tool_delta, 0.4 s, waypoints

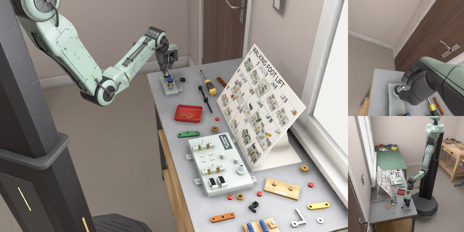R -80 881 1390, 1 100 3, 35 -3 94, 24, tips 19 35 149, 31 78 150, 9 79 150, -13 49 78. Base. Camera 965, -3 65 76, 100 5 0

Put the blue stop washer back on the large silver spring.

R472462475500499501503t500499500i500502500m500500500r500500501 B500500500
